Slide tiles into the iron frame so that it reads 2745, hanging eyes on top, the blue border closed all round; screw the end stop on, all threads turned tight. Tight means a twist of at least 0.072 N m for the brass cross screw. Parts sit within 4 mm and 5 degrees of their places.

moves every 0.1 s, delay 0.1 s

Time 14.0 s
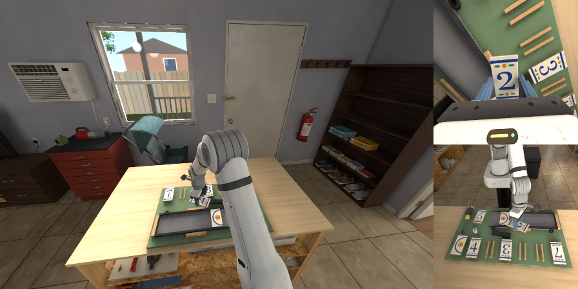C529 R474670395498599511536490593054e501547330

R548500482499538504500
R548499482499538504500
R548499482499538503500
R547500483499537503500
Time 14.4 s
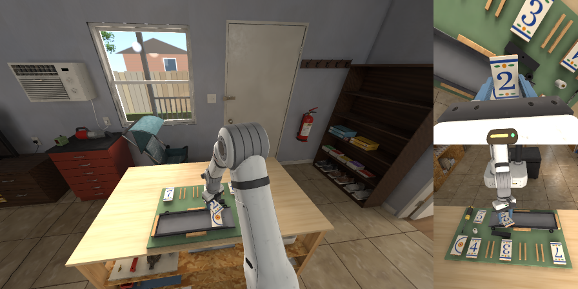C529 R496670388498599511582495557054e513540325

R544503483499535503500
R538508485499531503500
R530514489499524502500
R517517494499514501500
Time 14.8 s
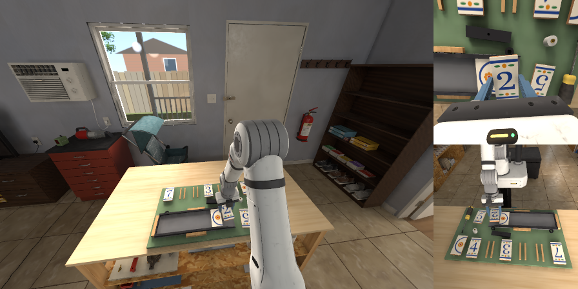C529 R511673382498599510599500517054e520538324

R506516497
R500510500
R500504500
hold
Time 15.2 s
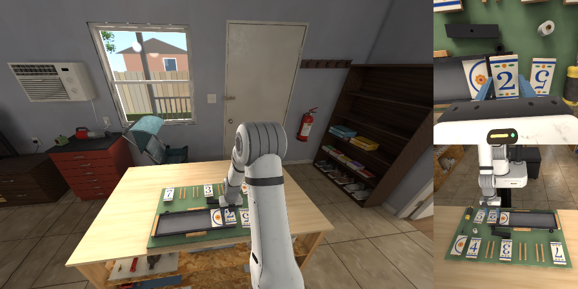C529 R513678381499600510599500513054e521540327

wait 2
R500503500
R500507500
R500508499
R501507497
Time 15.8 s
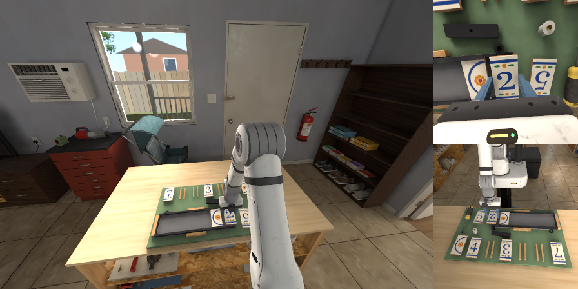C529 R513679382499599510599500513054e520541328

R501505497497500499500
R500506498494500499500
R500506500492500499500
R499505500493500499500
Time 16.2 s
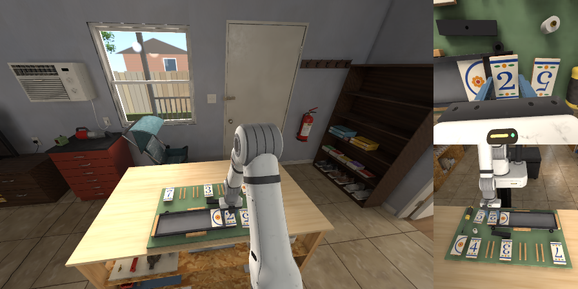C529 R513682381499600505599500513054e520544332

R494503500
R486501499
R478501497
R473501496
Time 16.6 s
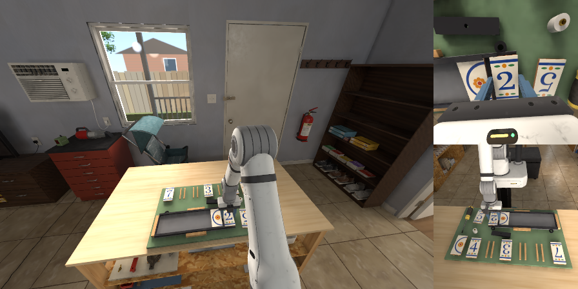C529 R510683381500600500599500513054e517545333

R471501496
R471501496
R475501497
R480502497500500500510
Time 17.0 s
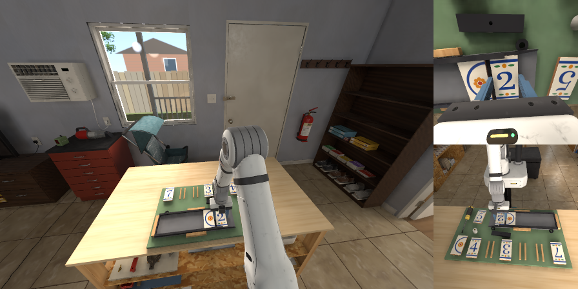C529 R500683379500600500599500513054e512545332

R488502499500500500507
hold
R499499500
hold
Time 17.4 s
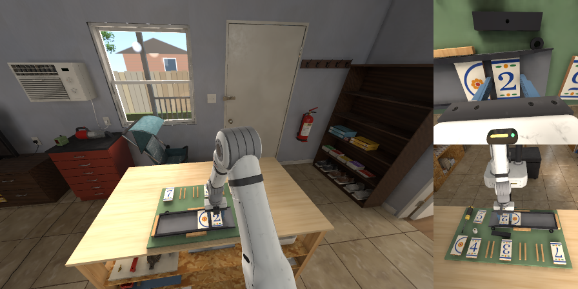C529 R495684379500600500599500513061e509546332

hold
hold
R500494500
R500486500
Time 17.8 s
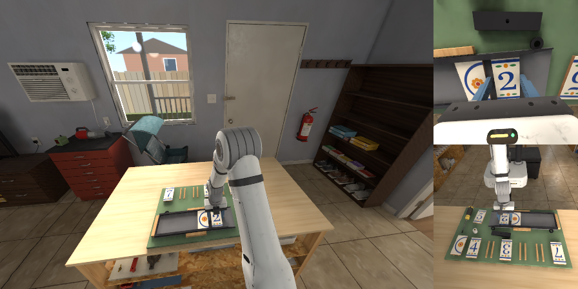C529 R495684379500600500599500513061e509546332

R497475502
R492468505
R477472513
R462483521500500500511
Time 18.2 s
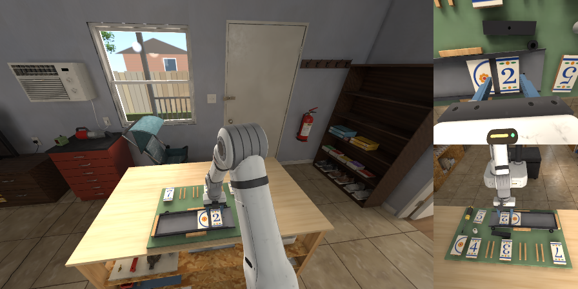C529 R491672381500600500599500513061e509541326

R450494528
R446498531
R445500530
R445500530
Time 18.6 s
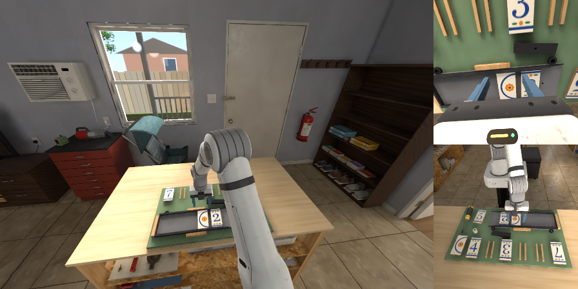C529 R470670392500600500599500513072e499548331

R444501531
R444500531
R445500531
R445500531
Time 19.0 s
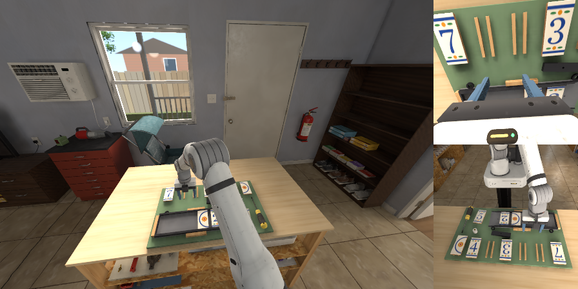C529 R448670404500600500599500513072e488561338

R445501531
R447502530
R452505527
R460508523
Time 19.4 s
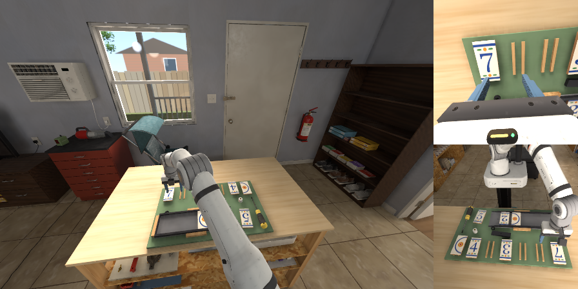C529 R427671416500600499599500513072e477580345

R473510515
R486510508
R495506503
hold
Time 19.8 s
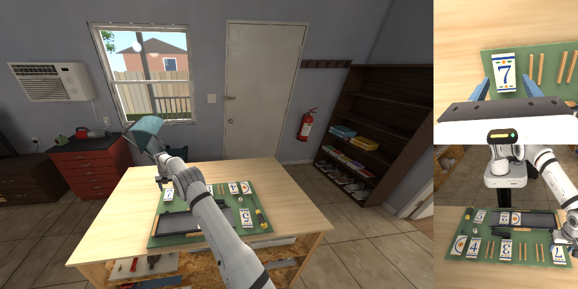C529 R419675420500600500599500513072e472592348

R500500500
hold
hold
R500504499
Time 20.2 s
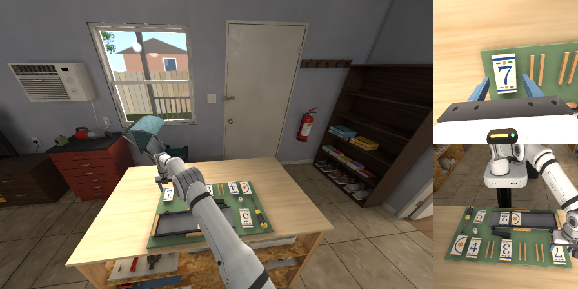C529 R419675420500600500599500513072e472592348

R500508498500500499500
R500514497
R500516498
R501515499
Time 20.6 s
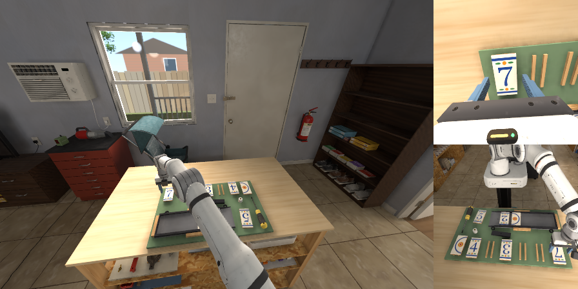C529 R419680419501600500599499513072e472593348

R500511500
R500506500
hold
hold
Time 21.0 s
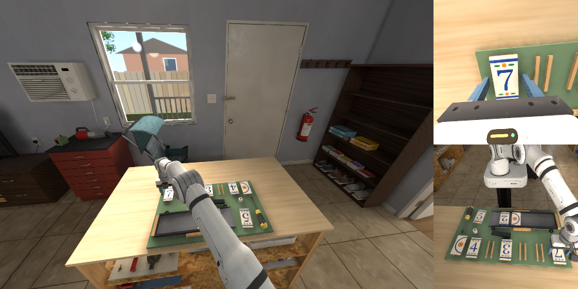C529 R419683419501600500599499513072e471595348

R500499500501501500473
R500500500
R500500500500500500500
hold
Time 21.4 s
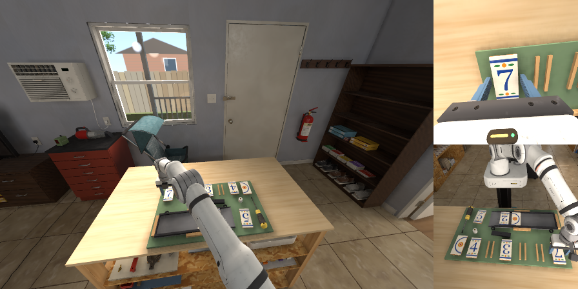C529 R419683420501600501599499512059e471594348

hold
hold
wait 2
R500494499
R501486499
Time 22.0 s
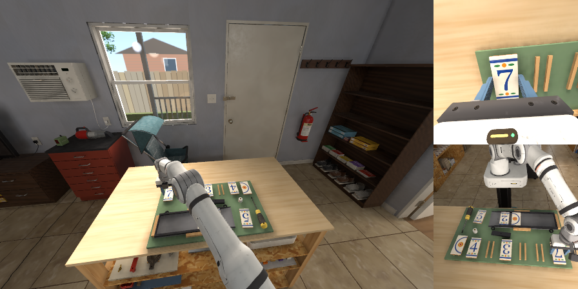C529 R419683420501600500599499512054e471595348

R506474497
R515468494
R531472488501500500500
R546484481501500500500
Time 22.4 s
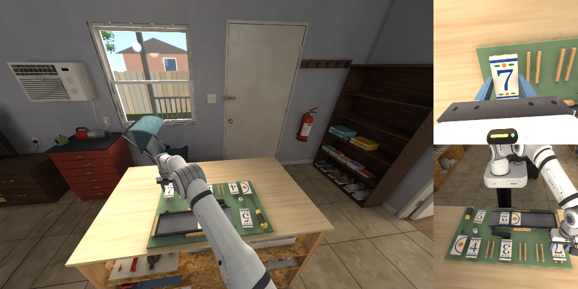C529 R425672417501600501599499512054e476582345

R557493476502500500500
R561497474
R561499474501500500500
R561500474501500500500
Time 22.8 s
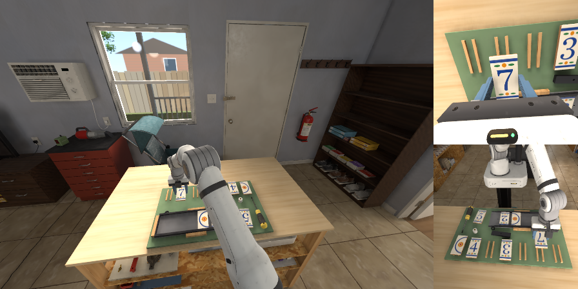C529 R448671408500600503599500513054e488561339

R561499474501500500500
R562499474502500500500
R561499474
R561499474501500500500
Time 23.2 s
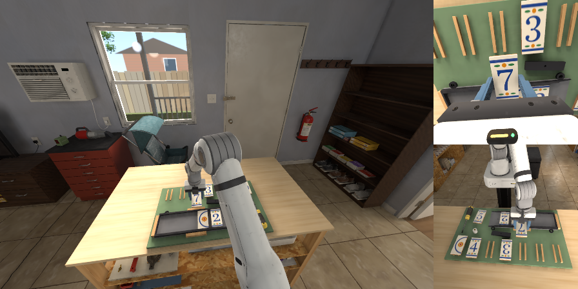C529 R470671399499600506599500513054e498551334

R561499475501500500500
R561499475502500500500
R559500475
R556502476501500500500
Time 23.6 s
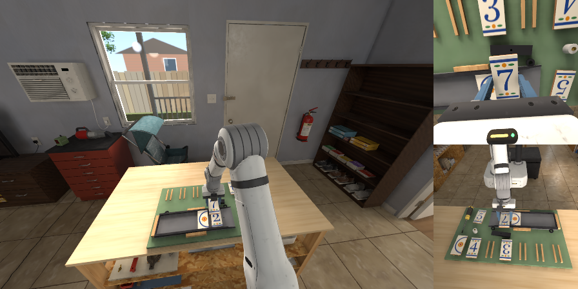C529 R497671388499600509599500513054e513540326

R548508480501500500500
R538514485
R521517491
R508516497
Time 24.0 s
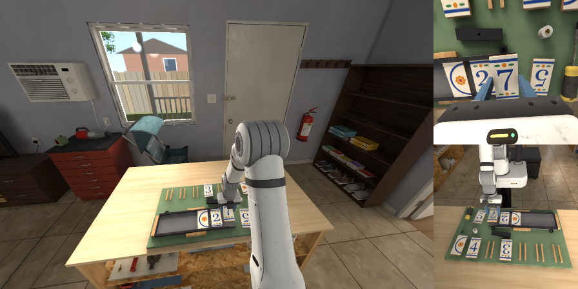C529 R512674382498600510599501513054e520539324

R501510499
R500504500
hold
hold
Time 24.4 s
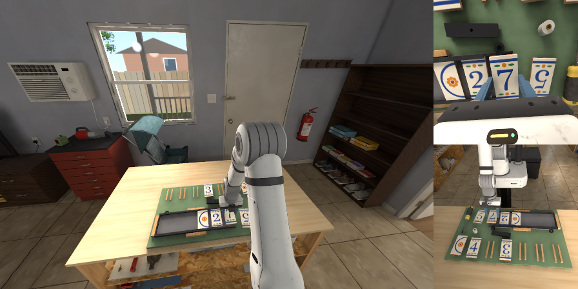C529 R513678381499600509599500513054e521541327

hold
R500504501501501500500
R500508501
R501509499
R501506497499500500500
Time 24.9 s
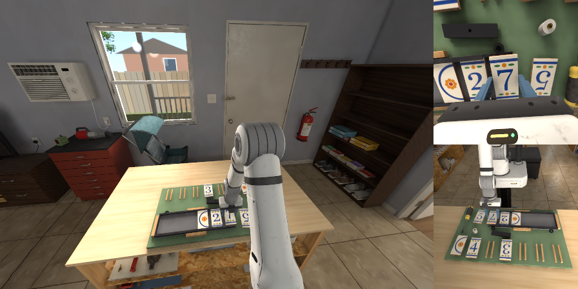C529 R513681381499599510599500512054e520542329

R501505497497500500500
R500505499494500499500
R500506500493500499500
R499505501494500499500
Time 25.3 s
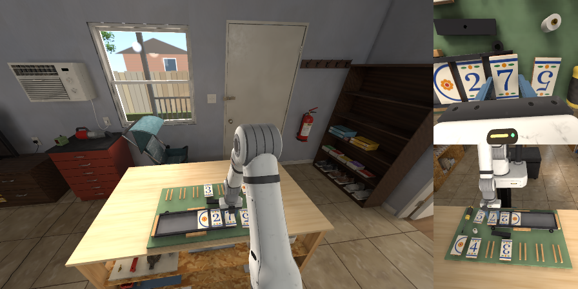C529 R513683381500600503599500512054e520544332

R493503500497500500500
R486502499
R478501497
R473501497
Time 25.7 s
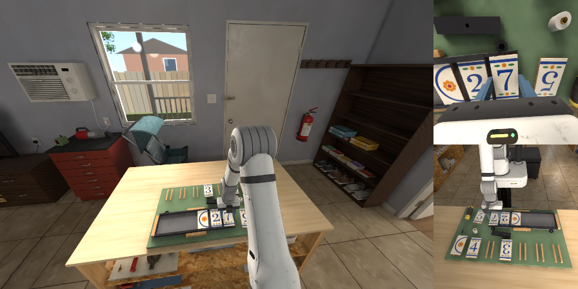C529 R509683380501600501599499512054e517545333

R470501497
R470501497
R474501497
R479502498500500501510
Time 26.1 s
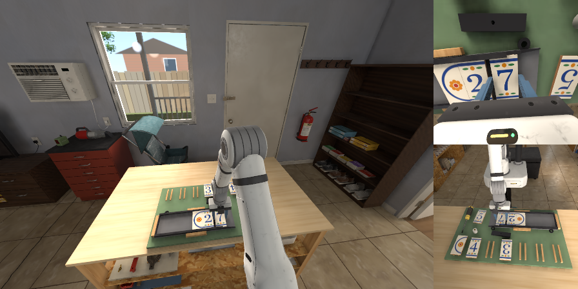C529 R498683379501600501599499512054e511545332

R488502499500500501507
R494502500
hold
hold
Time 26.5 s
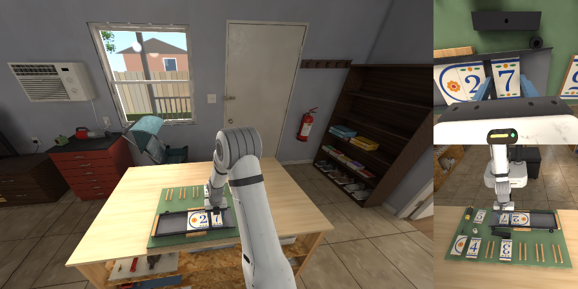C529 R495684379500600500599500512061e509546332

R500499500500500500500
hold
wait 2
R500494500
R500486500
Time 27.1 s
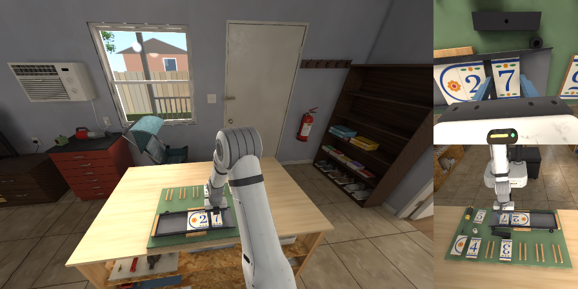C529 R495683379500600500599500512061e509545331

R501474502500503500500
R503467505500509500500
R507472514500523500500
R512484521500536500511
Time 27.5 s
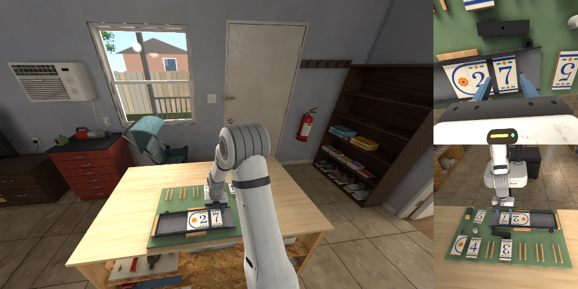C528 R496672381500600501600500498061e512540326

R515495528499545500500
R516498530499548500500
R516499530500549499500
R517500530501549499500
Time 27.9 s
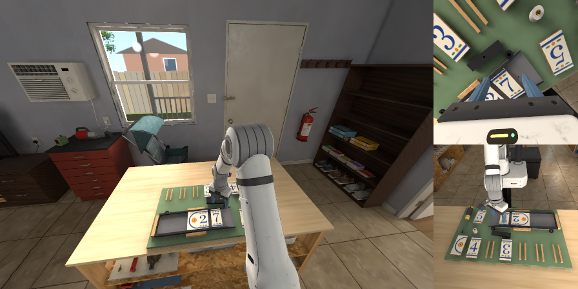C529 R502670393500600500579500438072e515544331

R516501530501550499500
R517500531500550500500
R516500531500550500500
R517500530501550500500
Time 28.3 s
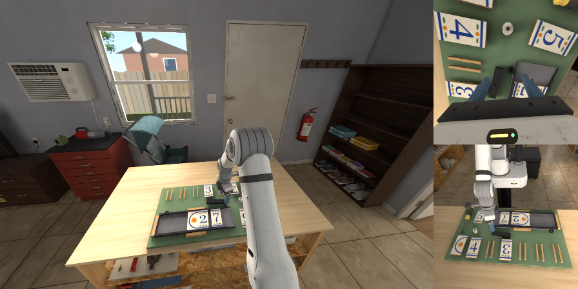C529 R509670405500600499521500402072e519549337

R516500530501550499500
R516499530500549499500
R516500531500549499500
R517500531501550500500
